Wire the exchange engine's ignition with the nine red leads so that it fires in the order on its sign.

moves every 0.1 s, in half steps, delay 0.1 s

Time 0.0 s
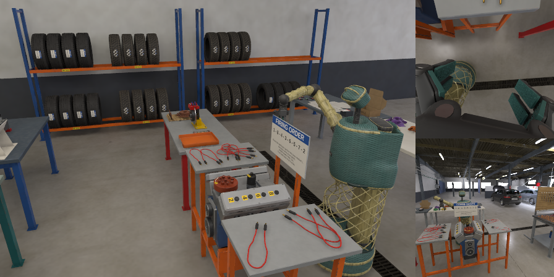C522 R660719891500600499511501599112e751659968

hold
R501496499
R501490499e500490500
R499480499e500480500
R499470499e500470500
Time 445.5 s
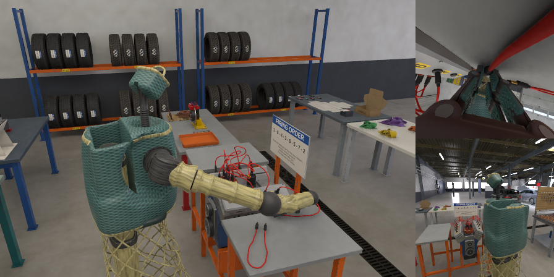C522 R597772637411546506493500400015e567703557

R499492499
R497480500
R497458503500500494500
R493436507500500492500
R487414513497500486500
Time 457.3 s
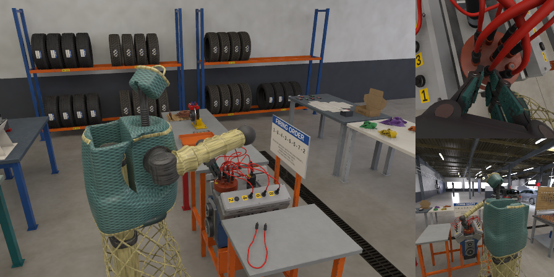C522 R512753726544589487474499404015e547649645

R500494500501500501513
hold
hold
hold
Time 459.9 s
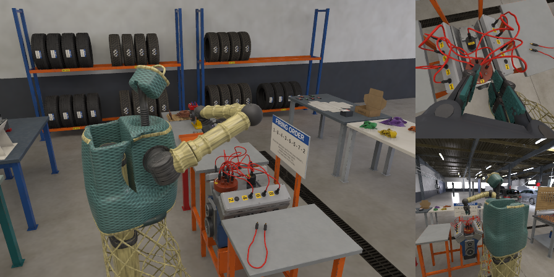C522 R514687712544590493469508405028e554612616

R582490415514510500500e549506375
R585500412514510500500e546516369
R589502411514510500500e539518362
R586502411514510500500e529520360
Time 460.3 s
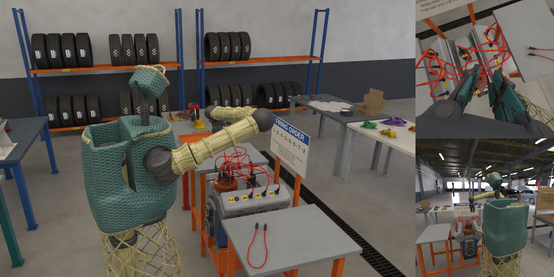C522 R530685696544590499464517408028e562613595

R585500412514510500500e523524358
R582500415514510500500e515526363
R583502414514510500500e506528363
R585504412514510500500e498532360
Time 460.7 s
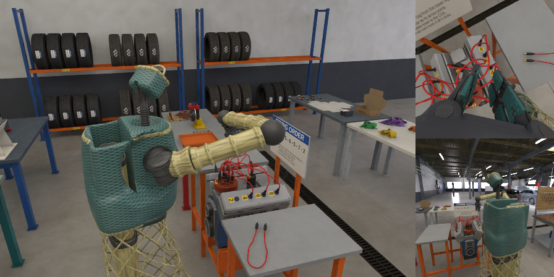C522 R548685677543590506457526413028e567618564

R585502412514510500500e489534363
R585500412514510500500e484540365
R585500412514508500500
R585500412514510500500
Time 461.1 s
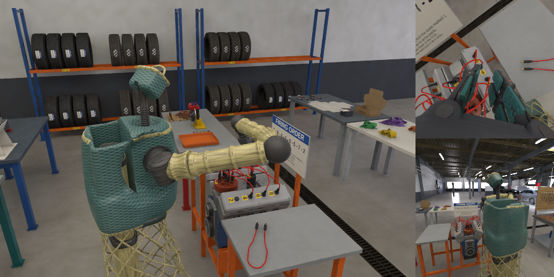C522 R566686658544589513451535420028e566626534

R585500412514510500500
R586500414516510502500e458542385
R585500412514510503500e456544395
R582500415514508503500e455540407
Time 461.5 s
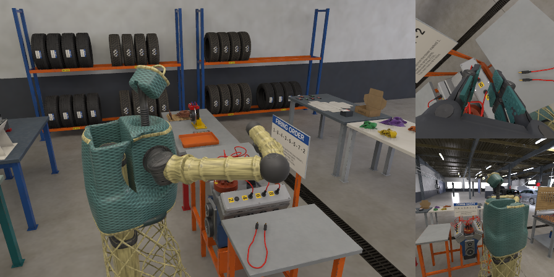C522 R587686636543588521445544429028e555636503

R579498421514508503500e456532420
R566500430513508502500e461528437
R553500446508506500500
R536500462506504500500
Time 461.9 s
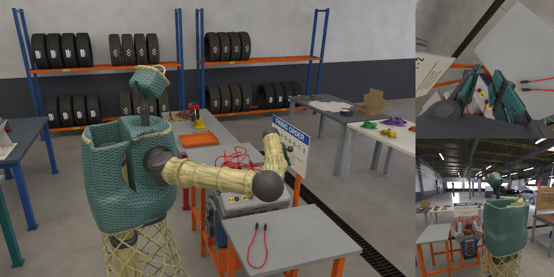C522 R602686621543586527440549437028e548641490

R520500481
R507500493503502500500
R503500500
hold
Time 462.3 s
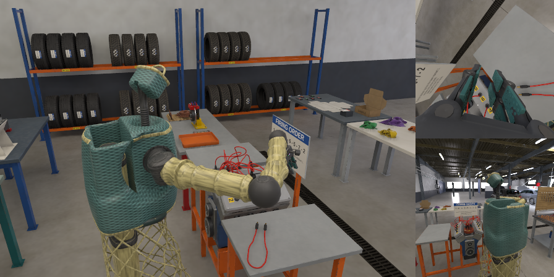C522 R607686615543586529439551440028e545643486

R499498501
hold
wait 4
R497500503
hold
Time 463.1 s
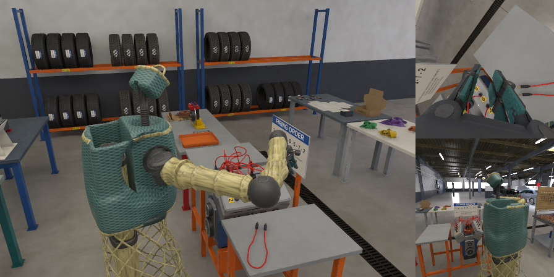C522 R607686615543586529439551440028e545643486

hold
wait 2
R497502503
R494506506501500501500
R491512508503500503500e499494499
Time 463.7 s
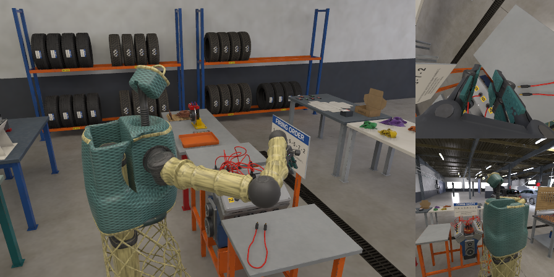C522 R607686615543586529439551440028e545643486

R489516511506500503500e496490496
R484520512510500504500e493486496
R480526511511500506500e492488494
R477530511511502509500e492488491
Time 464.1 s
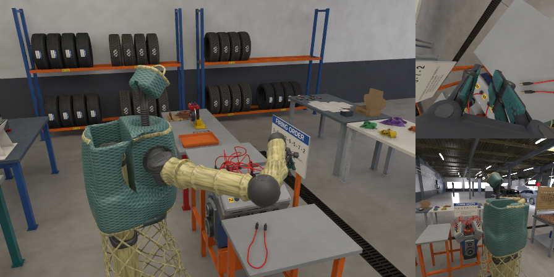C522 R604691618541585533437552443028e544641485

R473534512513502510500e490486490
R470540512517502512500e487484490
R467540512518504513500e487482490
R464540509517506514500e487484487
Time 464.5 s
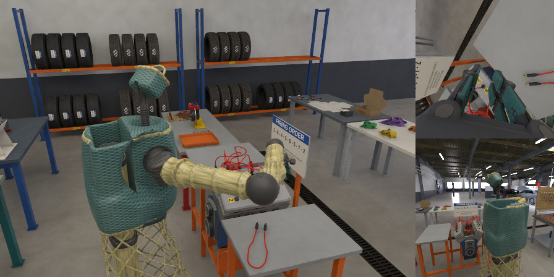C522 R599699620535584542432553450028e542637483

R462540506518506516500e486484488
R459542504521508519500e482480484
R458540499522510520500e480476486
R456538495522510520500e478480480
